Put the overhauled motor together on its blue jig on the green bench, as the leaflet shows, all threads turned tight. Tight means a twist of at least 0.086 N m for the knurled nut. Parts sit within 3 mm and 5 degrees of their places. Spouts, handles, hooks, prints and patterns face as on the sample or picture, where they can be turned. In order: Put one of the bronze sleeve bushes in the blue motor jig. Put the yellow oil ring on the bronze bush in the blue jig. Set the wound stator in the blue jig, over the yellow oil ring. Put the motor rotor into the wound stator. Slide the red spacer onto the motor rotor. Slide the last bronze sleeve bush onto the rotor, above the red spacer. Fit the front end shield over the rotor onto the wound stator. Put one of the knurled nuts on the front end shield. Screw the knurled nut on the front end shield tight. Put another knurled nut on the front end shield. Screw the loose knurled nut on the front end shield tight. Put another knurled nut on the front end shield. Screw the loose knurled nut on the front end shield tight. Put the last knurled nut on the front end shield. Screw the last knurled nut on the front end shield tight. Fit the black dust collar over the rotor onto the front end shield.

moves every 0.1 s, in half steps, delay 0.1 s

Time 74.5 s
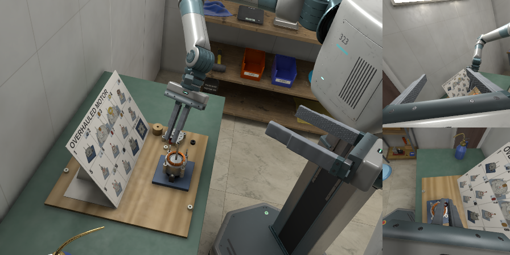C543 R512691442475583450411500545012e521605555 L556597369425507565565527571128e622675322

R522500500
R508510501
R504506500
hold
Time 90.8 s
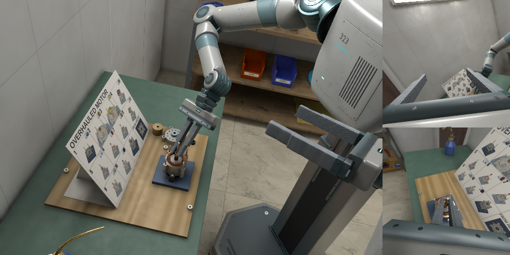C543 R515710443458575449423500564014e540648561 L556597369425507565565527571128e622675322

hold
hold
R502498500500500500500
hold
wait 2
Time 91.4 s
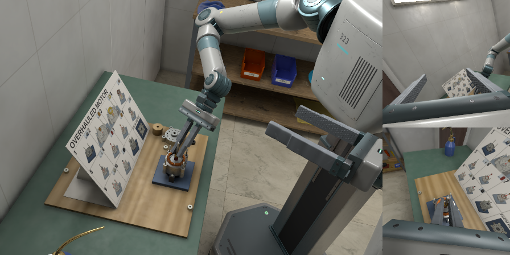C543 R515710443458575449423500564014e541649561 L556597369425507565565527571128e622675322

R502498502500500500510
R502498502500500500509
hold
R502498500
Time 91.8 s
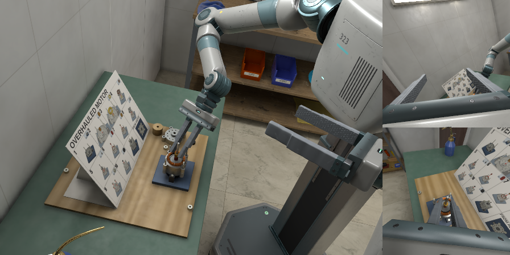C543 R515710443458575449423500564023e541648561 L556597369425507565565527571128e622675322

hold
R504486504504500498500
R507470507506500495500
R511440511509500493500
R513416515513502491500
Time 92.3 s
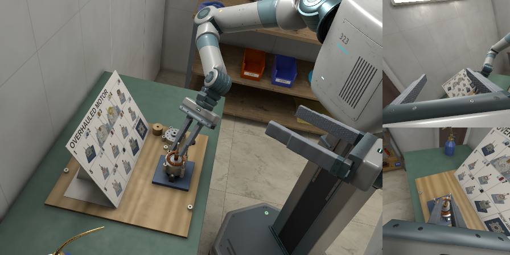C543 R516706444460577451423500564023e539646561 L556597369425507565565527571128e622675322

R516412521513506489500
R512424525513512489500e463454485
R507454533511522489500
R500480540509532491500
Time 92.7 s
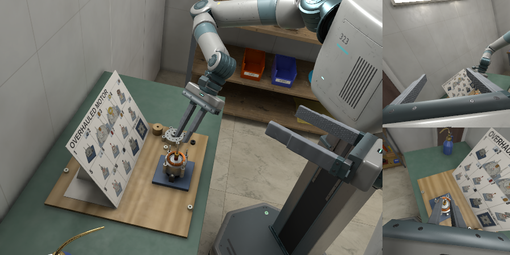C543 R517693448462583459427500568023e533639559 L556597369425507565565527571128e622675322

R496502547507540493500
R494514549505544493500
R494520549504546496500
R494526549504548496500
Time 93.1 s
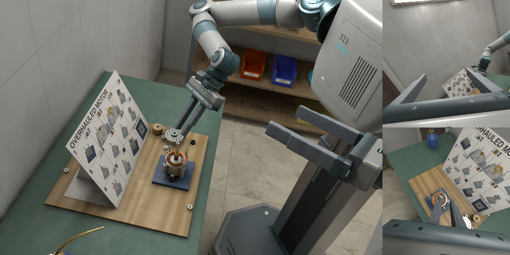C543 R516695456457586472446500584023e534641558 L556597369425507565565527571128e622675322

R494526549504548496500
R495528551503546494500
R495528551503546494500e508518495
R497530551502546496500e510518495
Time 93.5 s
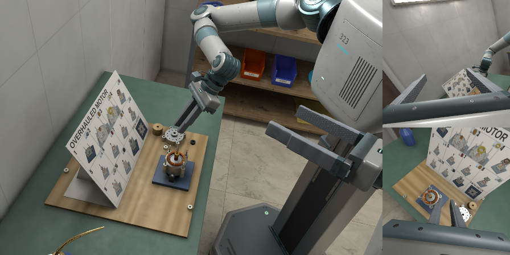C543 R515700464455588486471500596023e536645557 L556597369425507565565527571128e622675322

R497532551502548496500
R499534550502548496500
R499536552502548496500
R499538552500546496500
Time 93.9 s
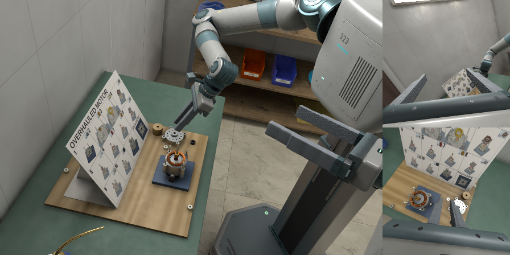C543 R514706472455589499499500600023e538649557 L556597369425507565565527571128e622675322

R499544554500546498500
R499548554500546498500
R499550554500546500500
R501550552500542500500
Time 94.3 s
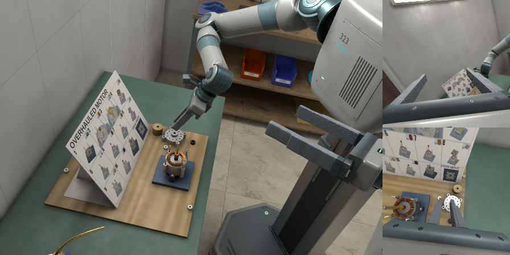C543 R514714481458590511526500597023e542653559 L556597369425507565565527571128e622675322

R502544544500536500500e514514505
R501534534502526502500
R500520520502516502500
hold
